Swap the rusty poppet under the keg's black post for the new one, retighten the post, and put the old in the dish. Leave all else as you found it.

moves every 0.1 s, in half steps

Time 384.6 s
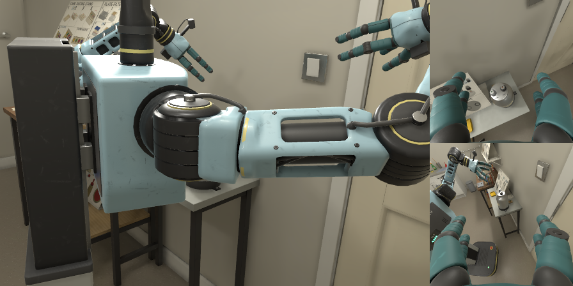C518 R579512446453549574588517545112t519434631i519566631m481566631r481434631e563532363 L490536553566563541536522409112t519566631i519434631m481434631r481566631e392545520

R498498498 L498498498
R498494498 L498492498
R498480498e500482502 L498480498e502480502
R498462498e500464502 L498462498e502464502
R498444498e500446502 L498444498e502448502
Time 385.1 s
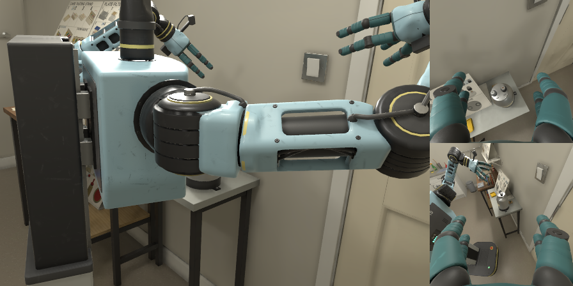C518 R580509446453549574588517545112t519434631i519566631m481566631r481434631e563530363 L490532554566563541536522409112t519566631i519434631m481434631r481566631e392543521

R498434496e500438502 L498436496e502440504
R498434496e500438502 L498434496e502438504
R498444498e500444498 L498444498e498440498
R498462498e500460496 L498462498e494454494
Le496472494
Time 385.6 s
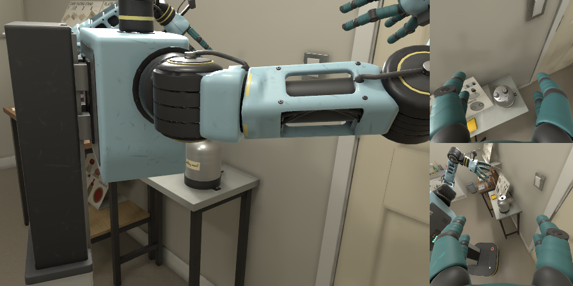C518 R579498446453549574588517545112t519434631i519566631m481566631r481434631e563519363 L490522553566563541536522409112t519566631i519434631m481434631r481566631e392531521

hold
hold
R498498498
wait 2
B500501501
B501507506
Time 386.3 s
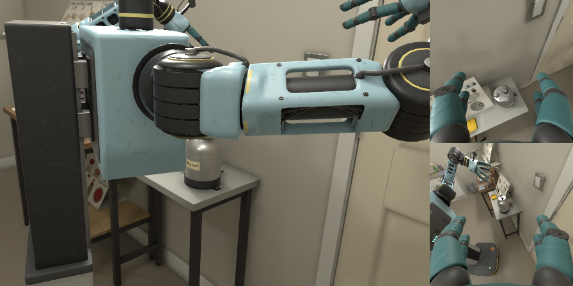C518 R579497446453548573588517545112t519434631i519566631m481566631r481434631e563518363 L490521553566563541536522409112t519566631i519434631m481434631r481566631e391530520

B503517514
B506529524
B508540533
B508549540
B509555545
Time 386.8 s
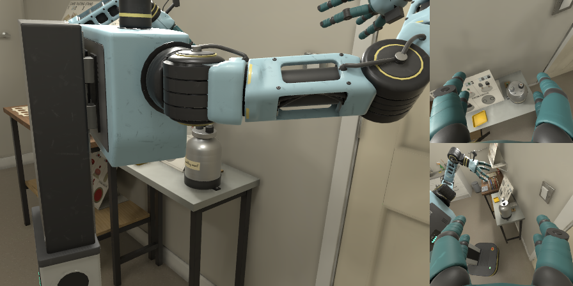C518 R573498475445548568583517554112t519434631i519566631m481566631r481434631e563517391 L473521573561563547545522413112t519566631i519434631m481434631r481566631e378530530

B509558548
B509559548
B509557547
B509553544
B508547539
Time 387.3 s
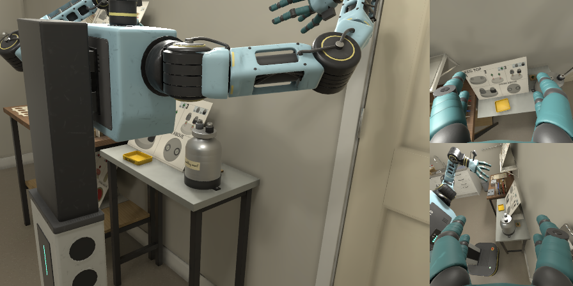C518 R551497526434549558572517567112t519434631i519566631m481566631r481434631e558518440 L436521604552563557559521422112t519566631i519434631m481434631r481566631e351530545

B507538532
B505527523
B503516513
hold
hold
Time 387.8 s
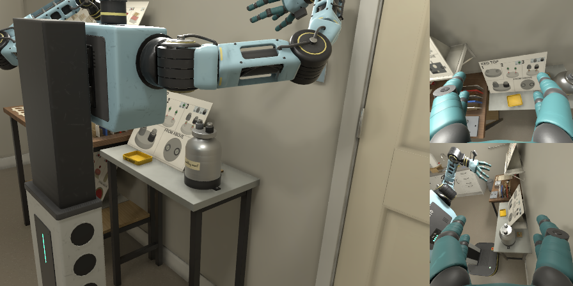C518 R540497545430549553567517573112t519434631i519566631m481566631r481434631e553518460 L419521615548563561565521427112t519566631i519434631m481434631r481566631e339530550

hold
hold
hold
hold
hold
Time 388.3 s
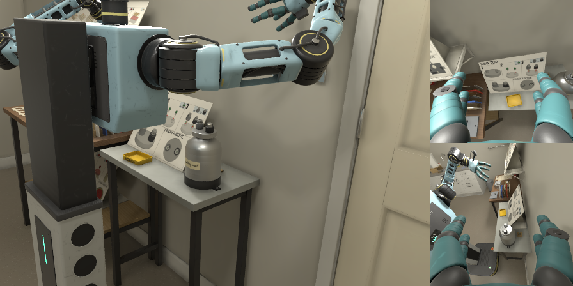C518 R540497545430549553567517572112t519434631i519566631m481566631r481434631e553518461 L420521615548563561565521427112t519566631i519434631m481434631r481566631e339530549

hold
hold
hold
hold
R494506500498502500500t500503500i500497500m500497500r500503500 L506506498498500500500t500497500i500504500m500504500r500496500
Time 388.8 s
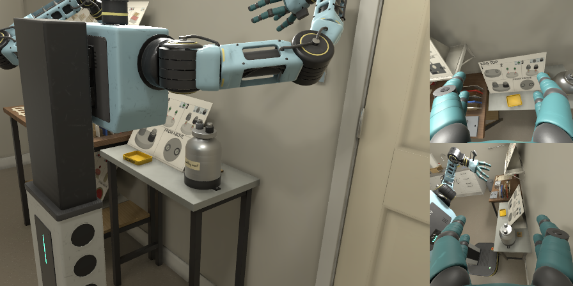C518 R541497544430548553567517572112t519434631i519566631m481566631r481434631e553518461 L420521614548563561565522427112t519566631i519434631m481434631r481566631e339530549

R488516504494502500500t500512500i500488500m500488500r500512500 L514516498496498500500t500488500i500512500m500512500r500488500
R480534507486506498500 L528530501490496502500t500488500i500512500m500512500r500488500
R472550513478510497500t500511500i500489500m500489500r500511500 L542544503484494502500t500489500i500511500m500511500r500489500
R461570521466516495500t500511499i500490499m500490499r500510499 L560560508474490503500t500489500i500511500m500511500r500489500
R453586529454524493500t500511500i500489500m500489500r500511500 L574576508464486505500t500489500i500511500m500511500r500489500
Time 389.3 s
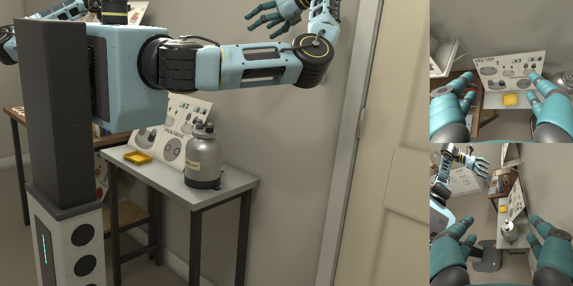C518 R536505547434555551571524567086t519450631i519552631m481552631r481448631e553519460 L426528615546568557567516427086t519551631i519448631m481448631r481552631e340526555

R445598532442534490500t500511500i500489500m500489500r500511500 L586588511458484509500t500489500i500511500m500511500r500489500
R439606536432542486500t500512500i500488500m500488500r500512500 L594598511456482509500t500489500i500511500m500511500r500489500
R435612536429550482500t500512500i500489500m500489500r500511500 L596602511466484507500t500489500i500511500m500511500r500489500
R433614536427558478500t500512500i500489500m500489500r500511500e483470549 L594604509476488505500t500489500i500511500m500511500r500489500
R431612536431564474500t500512500i500488500m500488500r500512500e476466561 L586602507t500488500i500512500m500512500r500488500
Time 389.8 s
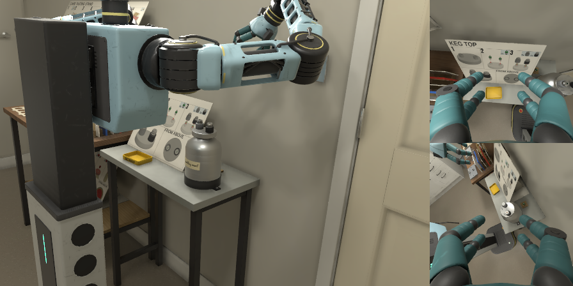C518 R525527554453581536588539528051t519468631i519536631m481536631r481464631e552517466 L444547618536584541574501433052t519533631i519464631m481464631r481536631e352520576

R433612536433568472500t500512500i500488500m500488500r500512500e466464577 L574598504t500488500i500512500m500512500r500488500
R433614536441570468500t500505500i500488500m500488500r500512500 L558586502t500494500i500511500m500511500r500489500
R435616536447570464500t500505500i500494500m500494500r500506500 L544572499t500495500i500506500m500506500r500494500
R435614534455566465500t500501500 L528554499t500497499i500504499m500504499r500496499
R437612534463560467500t500507499i500493498m500493498r500507498 L518536499t500491498i500510497m500510497r500490497
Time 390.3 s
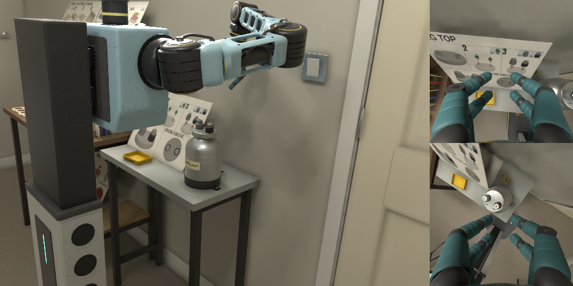C518 R512551562484598512594519471027t519479631i519523631m481523631r481477631e543512483 L456564619535585539575500434028t519521631i519477631m481477631r481523631e361522585

R441610530473548471500t500501500i500498500m500498500r500502500 L508520498t500499500i500502500m500502500r500498500
R449602526481536477500i500498500m500498500r500502500
R459588519490522486500 Lt500504501i500497501m500497501r500503501
R468572515e471520531
R478554507e481516521
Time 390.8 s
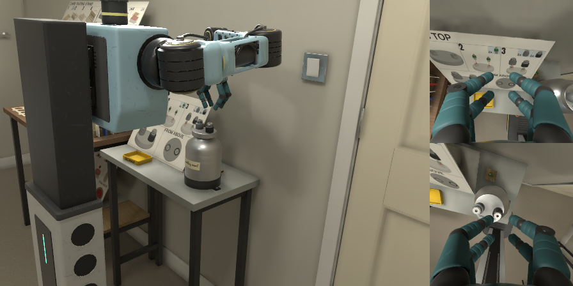C518 R503571567500600500585500448023t519480631i519520631m481520631r481480631e533516497 L457567619535585540575500434025t519521631i519479631m481479631r481521631e362523586

R486536504e490512512
R492520502 L500498496
hold
hold
hold
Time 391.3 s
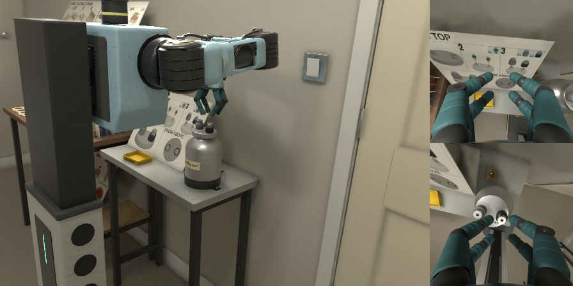C518 R501576569500600500585500447023t519480631i519520631m481520631r481480631e532517498 L457567619536585540575500434026t519521631i519479631m481479631r481521631e362523586

hold
R500498496
hold
R500498494 L500496496
R500496492 L500496494
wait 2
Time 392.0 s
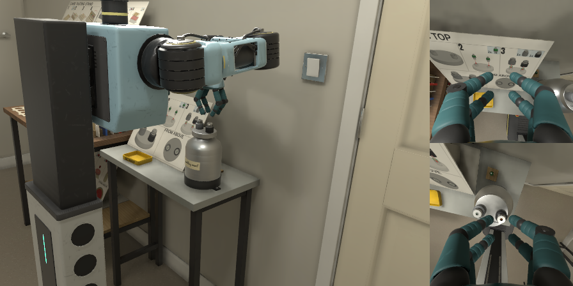C518 R501575568500600500585500447023t519480631i519520631m481520631r481480631e532517497 L457567619536585540575500434026t519521631i519479631m481479631r481521631e362523586

hold
hold
R500520498500520500500t500503499i500496499m500496499r500504499
R500540496500540500500t500512496i500482494m500482494r500518494
R500558496498550500500t500504499i500493498m500493498r500507498
R500560496500548500500t500512495i500481492m500481492r500519492
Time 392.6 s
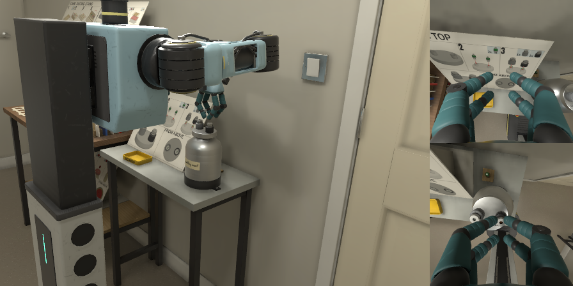C518 R501580568500600500576500434005t519488629i519510628m481510628r481490628e532520498 L457567619536585540575500434026t519521631i519479631m481479631r481521631e362523586

R500554496500532500500t500500501i500498500m500498500r500502500
R500542496t500500502i500502503m500502503r500498503
R500532496500508500500t500498503i500505505m500503504r500497504
R500526498t500501502i500502504m500501503r500499503
R500518496t500503501i500499502m500498502r500502502
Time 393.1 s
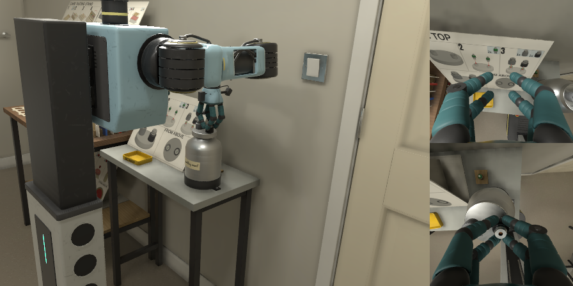C518 R501589568500600500565500424004t519489631i519509631m481509631r481491630e532524498 L457567619536585540575500433026t519521631i519479631m481479631r481521631e362522586

R500514496t500504500i500501500m500496500r500503500
Rt500505500m500495500r500505500
Rt500506500r500504500
Rt500512494i500480491m500481490r500518491
Rt499522485i500464476m500466475r500533476
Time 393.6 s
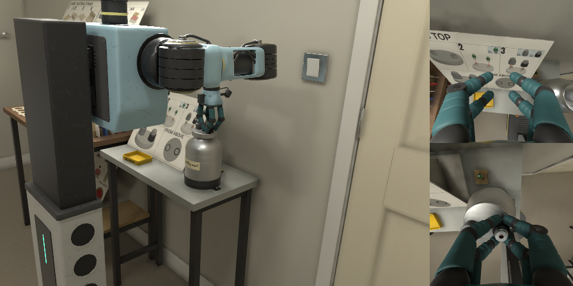C518 R501590568500600500565500424000t519494631i519509631m481507632r481494631e532525498 L457567619536585540575500434026t519521631i519479631m481479631r481521631e362523586

R502502496500484500500t499529477i500456462m500458460r500542461
R500498498500454500500t499529479i500457463m500461463r500540463
R500498498500420500500t499528480e498494502
R500498498500388500500t498526482r500541462
R500498498500368500500t498523483m500463465r500542460
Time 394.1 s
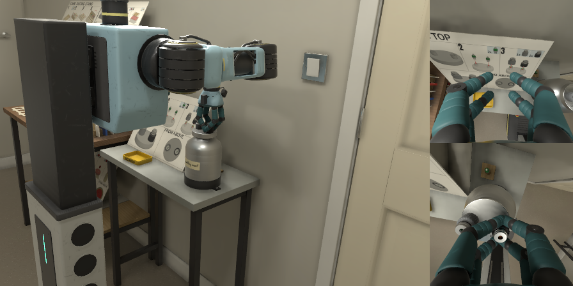C518 R502591568500600499587499451000t520500627i519506631m481498628r481493632e532525498 L457567619536585540575500433026t519521631i519479631m481479631r481521631e362523586

R498498498502356500500i500458462m500465467r500544459
R498496498502350502500i500457461r500545458e500500500
R496496496500350502500
R496496496500350500500i500456460
R496498496500350500500
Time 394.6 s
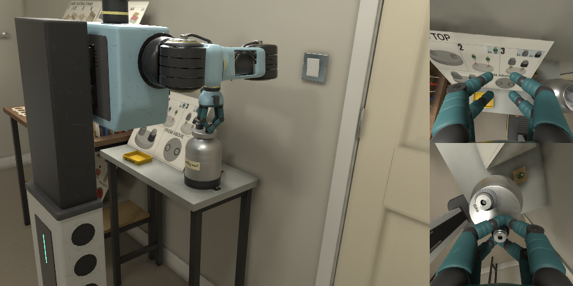C518 R502591568500600500588500548000t521501627i519508632m481498627r481491633e532525498 L457567619535585540575500434026t519521631i519479631m481479631r481521631e362522586

R498498494500350500500e500502500
R498498494500350500500
R498498494500350500500
R498496494498350500500e496500504
R498498494498350500500
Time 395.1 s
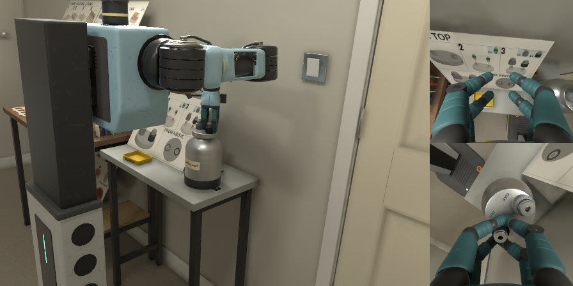C518 R501591568500600500503500600000t521501627i519508632m481498627r481491633e532526498 L457567619536585540575500434026t519521631i519479631m481479631r481521631e361523586

R498498492498350500500
R500498492500350500500e500500500
R500498492500350500500e500498500
R500496492500350500500e498496502
R502496492500352500500e498500502
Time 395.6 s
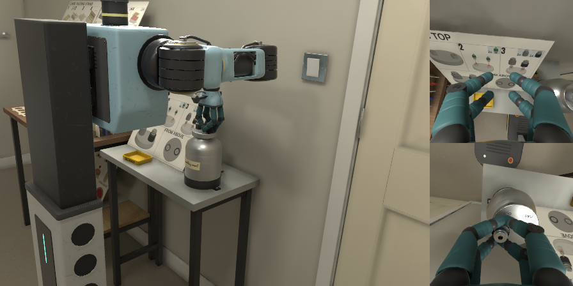C518 R501591568500600500416500553000t521501627i519508632m481498627r481491633e532525498 L457567619536585540575500434026t519521631i519479631m481479631r481521631e362523586

R502498492500352500500e498500502 Le502498502
R502498492500352500500e498502502
R502498494500350498500e496502504
R504496494500350498500
R504498494500350500500
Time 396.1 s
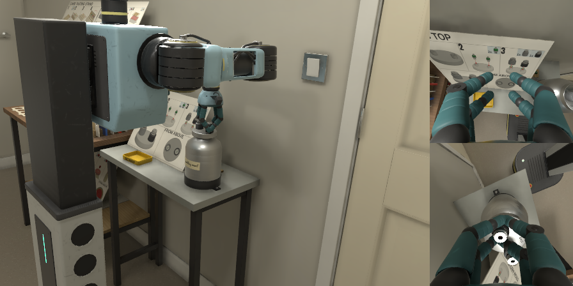C518 R501591568500600500411500455000t521501627i519508632m481498627r481491633e532526498 L457567619536585540575500433026t519521631i519479631m481479631r481521631e362522586

R504498494500350500500
R504498496500360500500t498519486i500459464m500469472r500544462e498498502
R504496496500376500500t499506496i500474483m500485489r500528481
R504496496500406500500t498490502i500498496m500509501r500504495
R504496498502442500500t498484505i500509500m500517504r500494498
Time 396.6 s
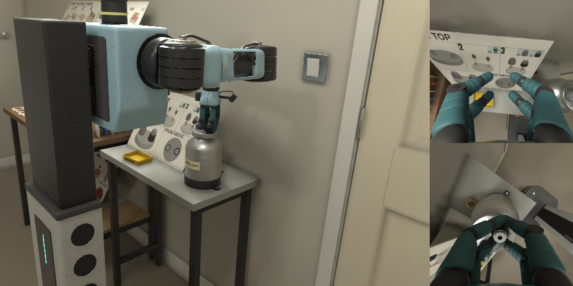C518 R501591568500600499482499402000t520499627i519506631m481499627r481492632e532526498 L457567619536585540575500433026t519521631i519479631m481479631r481521631e362523586

R502496498i500510500m500517504
Rt499486504i500512502m500517504r500491501
Rt499492502i500509502m500514503r500493501
Rt500498500i500503500m500506501r500498500
R500500498500506500500t500502499i500499500m500499500
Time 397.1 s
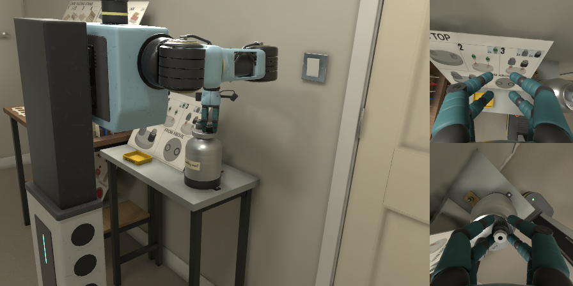C518 R502590568500600500494500400020t519481632i519518631m481519631r481483631e532526498 L457567619536585540575500433026t519521631i519479631m481479631r481521631e362522586

R500498498500530500500t500503499r500501500
R500496498500562500500r500501500
R500494496500598500500e498492504
R500494496500622500500
R500494496500638500500
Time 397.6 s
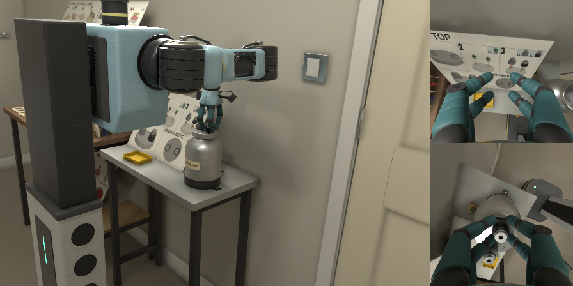C518 R501590568500600500459500409015t519484631i519516631m481516631r481484631e532525498 L457567619536585540575500434026t519521631i519479631m481479631r481521631e362523586

R500492498500644500500
R500494496500648500500
R500494496500648500500e498496502
R500496496500648500500
R500498498500648500500
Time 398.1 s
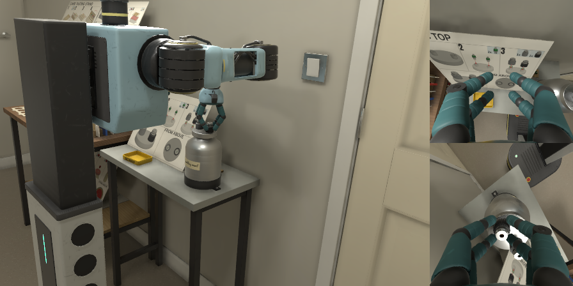C518 R501589568500600500400500495015t519484631i519516631m481516631r481484631e532525498 L457567619536585540575500433026t519521631i519479631m481479631r481521631e362523586

R498500498500648500500e498496502
R500498498500648500500
R500498498500648500500
R500498496500648500500
R500498496500648500500e498498502
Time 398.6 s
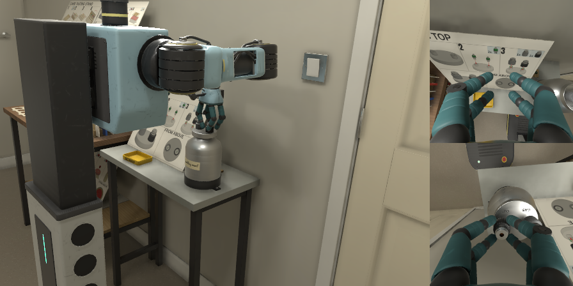C518 R501589568500600500445500583015t519484631i519516631m481516631r481484631e532525498 L457567619536585540575500434026t519521631i519479631m481479631r481521631e362523586

R500500496500648500500
R500500496500650500500
R500500496500650500500e500496500
R500498498500648498500
R500498498502648498500
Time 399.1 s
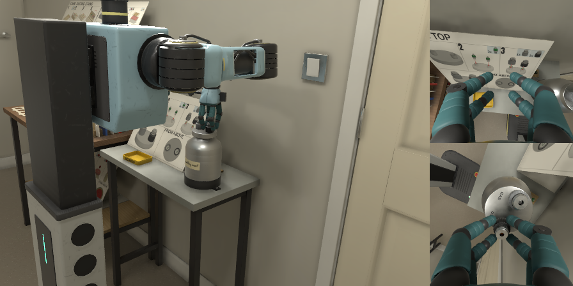C518 R501589568500600499543501590015t519484631i519516631m481516631r481484631e532524498 L457567619536585540575500433026t519521631i519479631m481479631r481521631e362523586

R500500496502648498500e500498502
R500502496502648500500
R500504496500648500500
R500504496500648500500e498498504
R498504496500648500500
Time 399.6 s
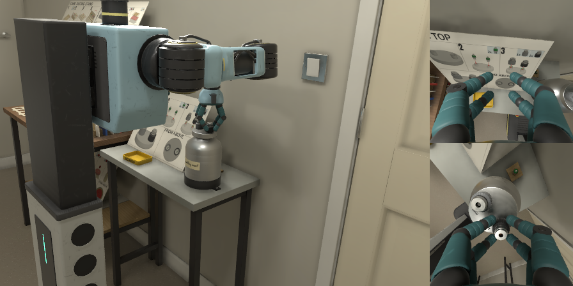C518 R501589568500600499600500510015t519484631i519516631m481516631r481484631e532524498 L457567619536585540575500434026t519521631i519479631m481479631r481521631e362523586

R500504498500646498500t500505500i500495500m500495500r500505500
R500504498500632498500e498498502
R500504498500612500500t500505500i500495500m500495500r500505500
R500502496502576500500t500499500i500495500m500495500r500505500
R500502496t500499500i500495500m500495500r500500501
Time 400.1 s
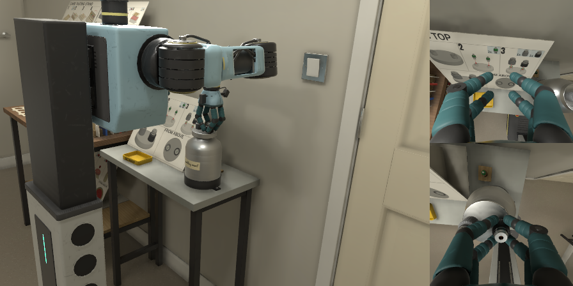C518 R501590568500600499572500431006t519488631i519510631m481511631r481490631e532524498 L457567619536585540575500434026t519521631i519479631m481479631r481521631e362523586

Ri500501500m500495500r500499500
Rt500501499i500499499m500498499r500501499
Rt500506497i500492496m500493496r500509496
Rt500511496i500485493m500486493r500516493
R500498498500484500500t500513494i500481490m500482490r500520490
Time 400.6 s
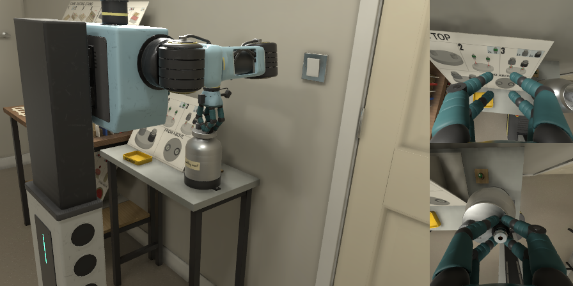C518 R501591568500600500567500426001t519490630i519507630m481506630r481492630e532524498 L457567619536585540575500433026t519521631i519479631m481479631r481521631e362523586

R500498496500456500500t500510496i500482491r500518491
R500498496500420500500
R500496498500390500500e498498502
R498496498500368500500
R498496496500358500500
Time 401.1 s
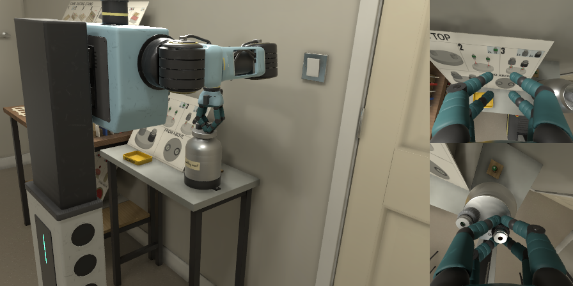C518 R502591568500600500596500471000t519492629i519506630m481505630r481493630e532524498 L457567619536585540575500434026t519521631i519479631m481479631r481521631e362523586

R498496496500354500500
R498496496500352500500e498498504
R498496496500352502500
R498496496500352502500
R498496494500352502500
